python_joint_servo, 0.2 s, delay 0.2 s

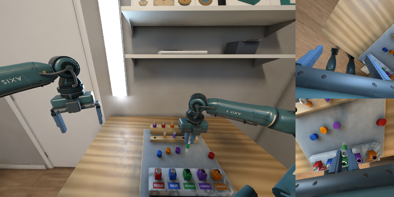R joints 103 83 -100 122 -88 91 -116, 355 -365 167, 1 -1 -100, -42 -91 1, 15. L joints 110 19 -91 79 -72 99 -119, 492 62 305, 0 0 -100, 0 -100 0, 110. Torso joints 431. Base. Camera 114 -38 545, 84 -37 -40, -41 -91 0
right.servo_j([1.795, 1.447, -1.746, 2.124, -1.536, 1.596, -2.033])
right.gripper.move(0.015)
left.servo_j([1.923, 0.330, -1.591, 1.371, -1.260, 1.728, -2.079])
left.gripper.move(0.110)
torso.move(0.431)
base.move(0.000, 0.000, 0.000)

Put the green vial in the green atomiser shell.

right.servo_j([1.781, 1.491, -1.713, 2.394, -1.514, 1.607, -1.805])
right.gripper.move(0.009)
